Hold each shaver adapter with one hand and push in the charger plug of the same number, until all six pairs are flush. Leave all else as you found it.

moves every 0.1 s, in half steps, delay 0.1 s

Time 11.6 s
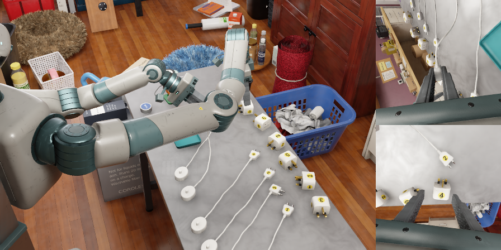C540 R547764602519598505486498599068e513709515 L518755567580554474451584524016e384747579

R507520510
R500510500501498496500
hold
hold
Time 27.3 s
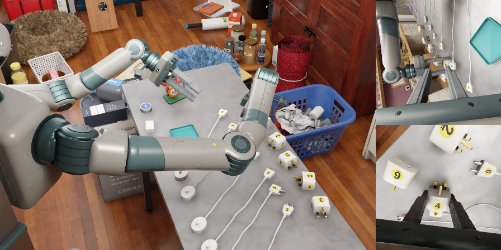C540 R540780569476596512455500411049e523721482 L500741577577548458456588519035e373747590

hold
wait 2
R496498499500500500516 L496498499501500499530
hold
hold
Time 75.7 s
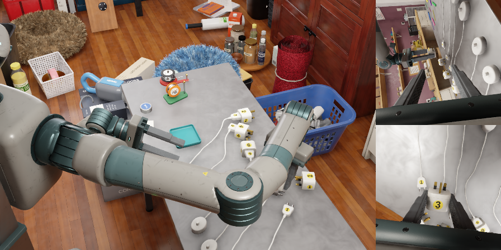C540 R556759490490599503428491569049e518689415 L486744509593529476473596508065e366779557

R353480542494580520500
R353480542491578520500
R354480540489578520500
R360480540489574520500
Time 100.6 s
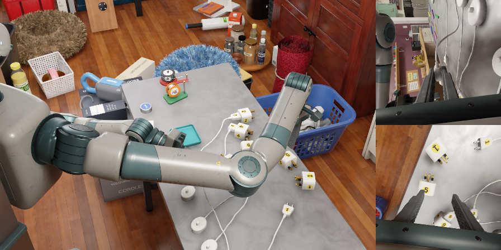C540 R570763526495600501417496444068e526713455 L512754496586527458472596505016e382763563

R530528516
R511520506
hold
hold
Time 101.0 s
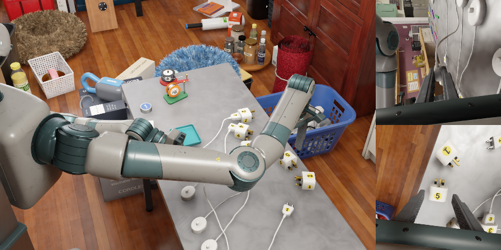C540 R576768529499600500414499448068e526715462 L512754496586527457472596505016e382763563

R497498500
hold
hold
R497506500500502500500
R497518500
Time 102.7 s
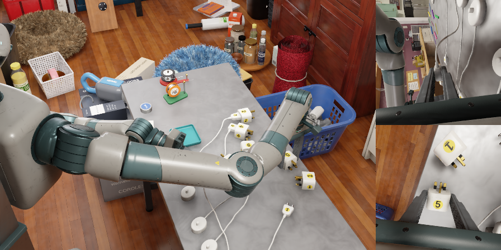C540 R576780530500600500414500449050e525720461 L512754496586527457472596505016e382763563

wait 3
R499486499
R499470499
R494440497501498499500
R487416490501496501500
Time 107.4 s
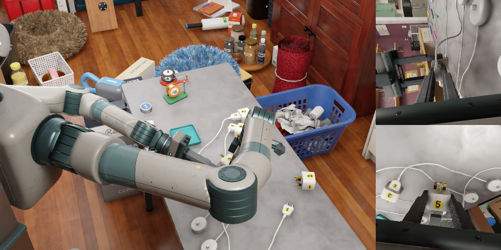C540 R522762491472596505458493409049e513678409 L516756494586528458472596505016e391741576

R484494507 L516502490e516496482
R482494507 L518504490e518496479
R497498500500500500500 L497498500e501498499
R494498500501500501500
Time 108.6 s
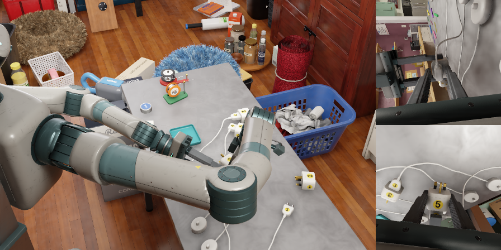C540 R521762491472596505458493409049e513678409 L516756494586528458471596505035e391741575

L494496500
L477492508
L455484520
R506498494 L426476534
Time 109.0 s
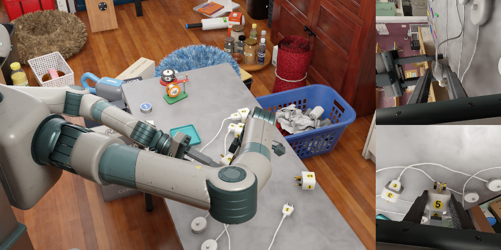C540 R522762491472596506458493409049e513678409 L515755495587528459471596505035e391742575

R517502492 L406468545e439502569
R544506493497502494500 L406468545e439494569
R571510500496504487500 L419472538
R600510513493508479500 L440480525
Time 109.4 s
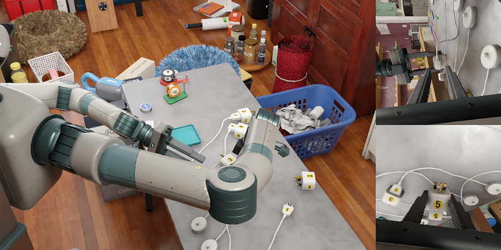C540 R526763490473596505458493410049e513679409 L500751502587528459471596505035e381743585

R616512526492512472500 L460486517
R620518533492514466500
R610528534492514466500
R583544527494510475500 L494498500
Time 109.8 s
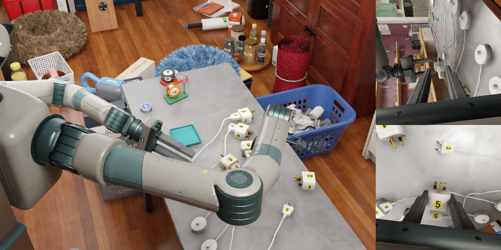C540 R546766495488599502451496413049e518688415 L494749505587528459471596505035e375743591

R551558520497506483500
R524560510499504490500
R507554504
R501538501
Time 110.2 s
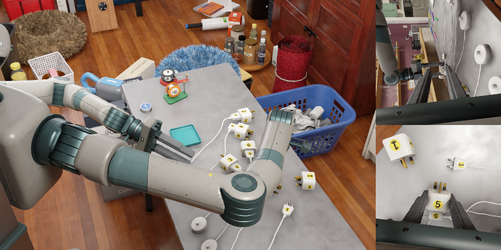C540 R555775498497600500447499415049e520697421 L494749505587528458471596505035e375743591

R497524500
R497512500
hold
hold
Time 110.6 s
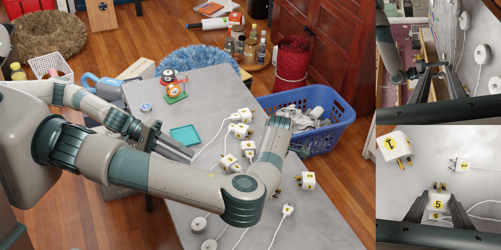C540 R555780498498600500447499415049e521699422 L494749505587528458471596505035e375743591

hold
R499498499500500500500
hold
hold
hold
L497496500
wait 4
R497498500500500500516 L499498499501500499530
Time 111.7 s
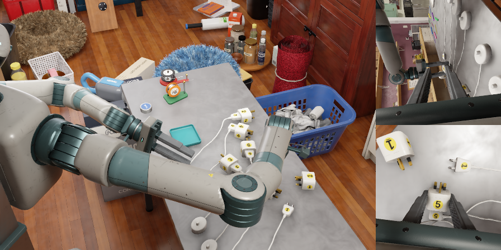C540 R555780498499600500447500415049e521699421 L494749505587528458471596505035e375743591

hold
hold
hold
hold
hold
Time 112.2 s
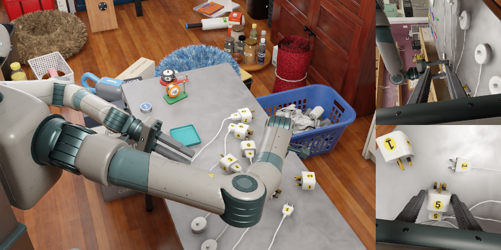C540 R555780498498600500447499415065e521699422 L494749505587528459472596506035e375743591

R499496499
hold
R497490500 L494500497497502500500
R494480500 L493502493496502501500
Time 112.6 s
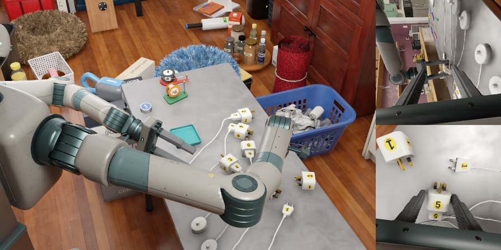C540 R555780498498600500447499415065e521699422 L494749505587528459472596506065e375743591

R501458501500496500500 L487506484493504504500
R511430503500492500500 L479508473487506507500
R544420510500482500503 L470514462483510511500
R585434520500466500500 L463520455479512513500
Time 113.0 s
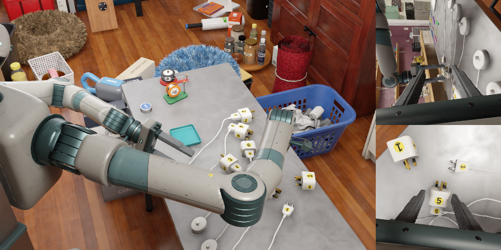C540 R557772498498600500449500414065e521698421 L492750502585528455469595501065e374744591

R617460527501452499500 L463522452477512514500e496506499
R629482530500448497500 L463522452477512514500
R616494526500452497500 L468516456479512513500
R593504523497460497500 L470512462482510510500
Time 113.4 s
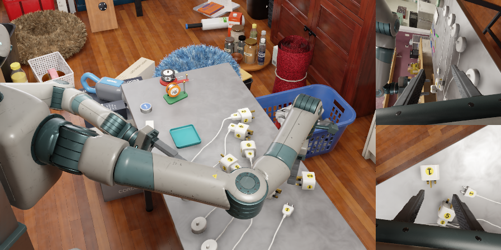C540 R576766503498600501474501404068e524708434 L486754494579528445461592491065e373746590

R565510514497472497500 L478508472487508507500
R534518509499484496500 L483506480493506504500
R513516501 L489502489494504503500
R501510499 L493500493
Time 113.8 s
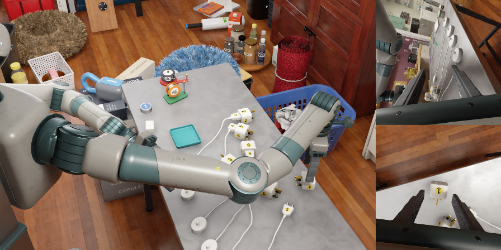C540 R587768506498600500489500401068e526712449 L483756489575527440457589486065e373747590

hold
hold
hold
R497508500
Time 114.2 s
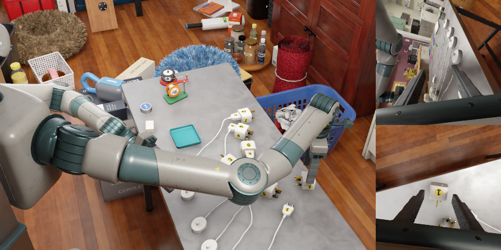C540 R587769506499600500490500401068e526713448 L482756489575527439456589485065e372747590

R497518500
R497534500
R497544500
R497546500
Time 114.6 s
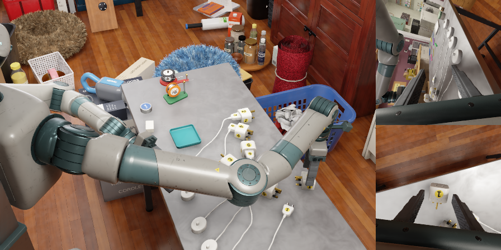C540 R587773506499600500489500401068e526714448 L482756489575527439456589485065e372747590

R497538500
R497526500
R499514499
hold
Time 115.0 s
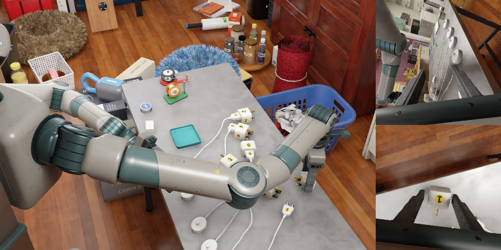C540 R587780506499600500489500401068e525717448 L482756489575527439456589485065e373747590

R499500499
hold
R496498499499500499469
hold
R496498499
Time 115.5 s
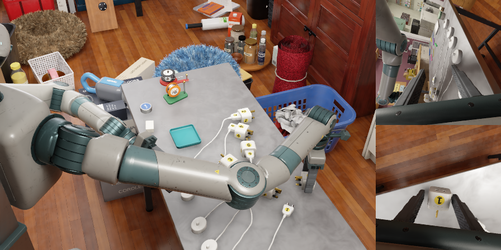C540 R588781506499600500489500401068e525717449 L482756489575527439456589485065e373747590

hold
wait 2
R497486500
R496470499
R494438497
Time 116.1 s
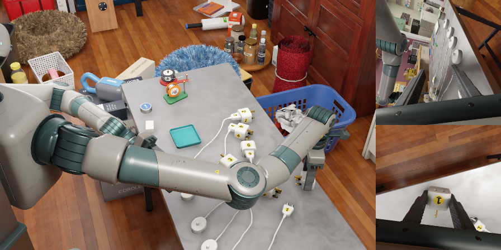C540 R587780506499600499489499401049e525717449 L482756489575527439456589485065e372747590

R483414494501502501500
R445414484499508507500
R405432473496516513500
R373458463493520518500
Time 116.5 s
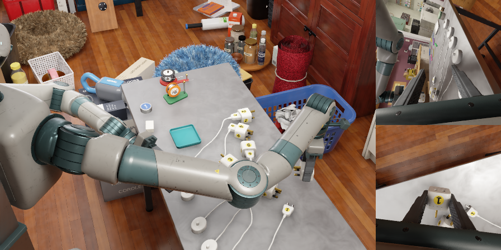C540 R583767505498600499487499401049e526713446 L482756489575526439456589485065e372747590

R357478458493522521500
R350492457491522523500
R347496457490524524500
R347498457490524524500
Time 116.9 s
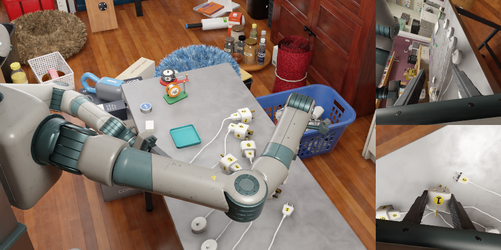C540 R559764498488599496475493404049e523706431 L482756489575527439456589485065e373747590

R347496457489524523500
R349496455489524523500
R347496457487524521500e478430452
R347496457487522521500e478440460
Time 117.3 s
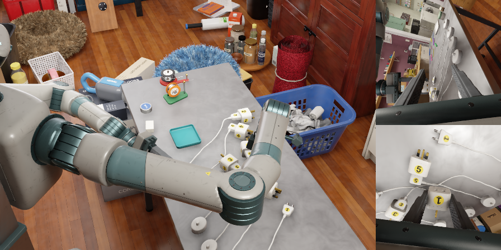C540 R534764491475597491463482409049e519693419 L482756489575527439456589485065e372747590

R350496457487522521500
R357496458487522521500
R369496461487520518500
R387496468489516514500
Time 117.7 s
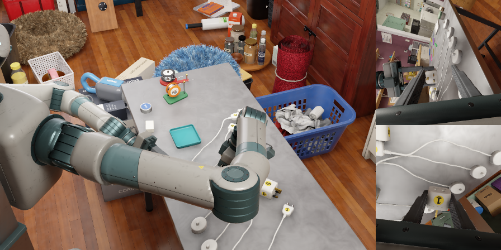C540 R509763483464592488454471416049e515682412 L482756489575527439456589485065e373747590

R410496474490514513500
R435498483
R458498488496506507500
R476498493
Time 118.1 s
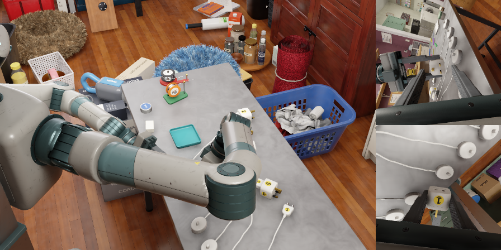C540 R495763479457589486450464421049e513676409 L482756489575527439456589485065e373747590

R489498497499502501500
hold
hold
hold
L506502492
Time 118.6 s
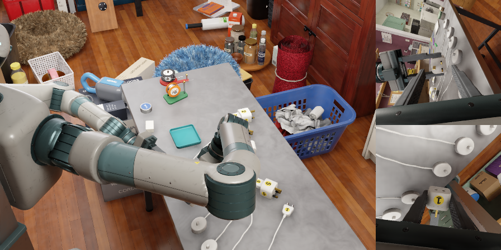C540 R493763478456589486450462422049e512675408 L482756489575527439456589485065e373747590

L517506483
L533512470
L543516461e543500461
L545516458
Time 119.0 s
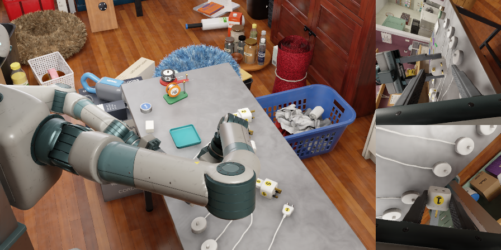C540 R493763479456589486450462422049e512675409 L486758486575526439456589485065e375748587

L545516461
L538512468
L530508473
L518506482
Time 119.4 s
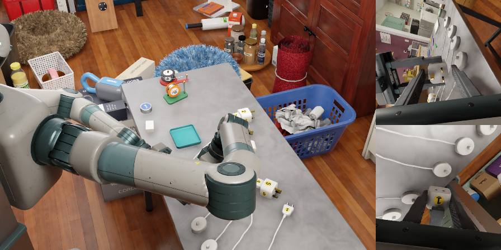C540 R493763478456589486450462422049e513675409 L494760479575526439456589485065e382748580

L510502487
hold
hold
L499498499
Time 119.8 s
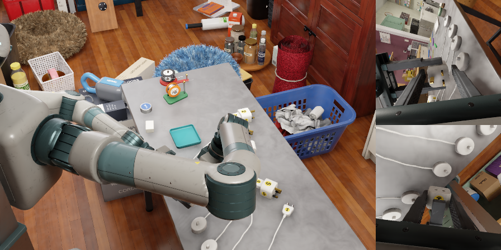C540 R493763479456589486450462422049e513675409 L497761477575527439456589485065e385749577

L499498499500500500467
hold
hold
hold
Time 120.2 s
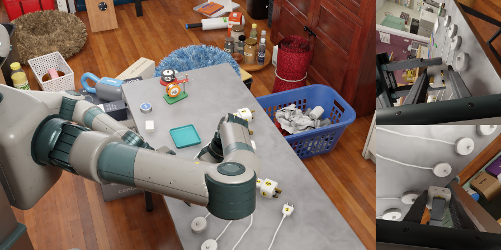C540 R493763478456589486450462422049e513675409 L497761477575527439456589485044e385749577

hold
hold
R496498499500500500519
hold
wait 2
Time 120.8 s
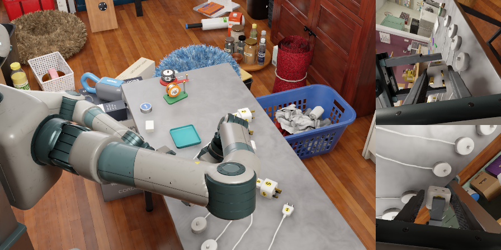C540 R493763478456589486450462422068e512675409 L497761477575527439456589485044e385749577

R501492501
R507480501
R520460506500502500500
R537436509499504499500
R566432510494518491500
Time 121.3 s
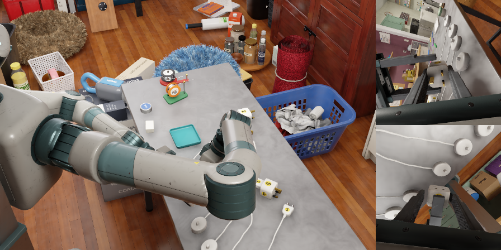C540 R495759479456589486449462422068e512675408 L497761477575527439456589485044e385749577

R599448506486540480500
R622480501480558472479
R629506496479570467500
R629522494480574466500
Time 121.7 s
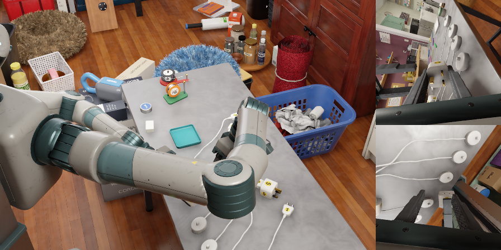C540 R512752480463592489429464440051e512674408 L497761477575527439456589485044e385749577

R627528492483578466500
R626530491486580466500
R627530492489580466500
R627530492493580467500
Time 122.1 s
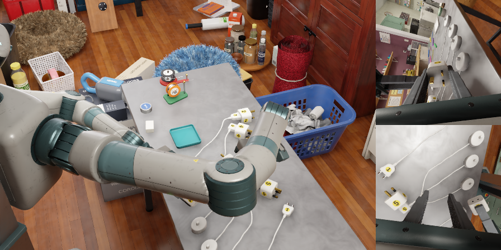C540 R535757480477597493405476483047e513673409 L497761477575527439456589485044e385749577

R627530492494580469500
R623534493499578470500
R616542495502574473500
R592552496503560477500
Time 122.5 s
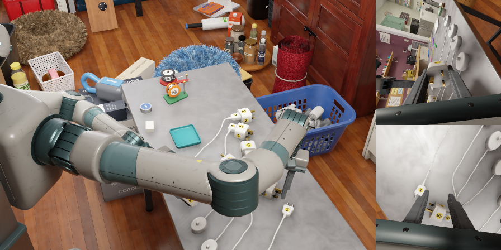C540 R557762479491600498405492529047e514676411 L497761477575527439456589485044e385749577

R558562496501540484500
R528562497
R510548499500508494500
R501530499
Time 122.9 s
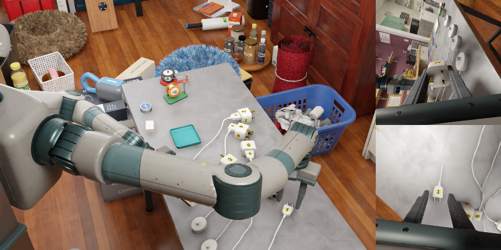C540 R567773478499600500414499550047e516681414 L497761477575527439456589485044e385749577

hold
hold
hold
hold
R497504500
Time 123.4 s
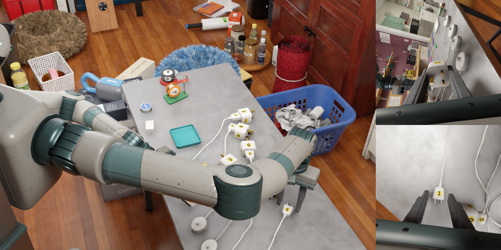C540 R567776478500600500414500551047e517683414 L497761477575527439456589485044e385749577

R496510501
R496520501
R496526501
R496526499
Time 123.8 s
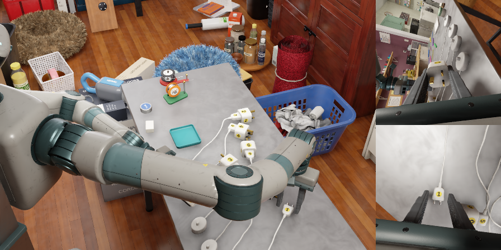C540 R567778478500600500414500551047e517683414 L497761477575527439456589485044e385749577

R497522500
R497512500
R497506500
hold
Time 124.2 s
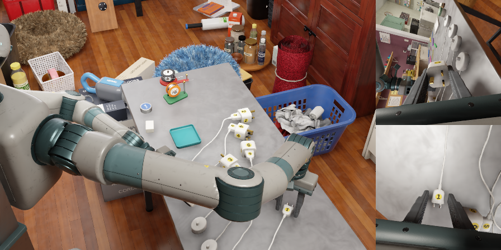C540 R567782479500600500414500551047e517685415 L497761477575527439456589485044e385749577

hold
hold
R497498500500500500472
hold
hold
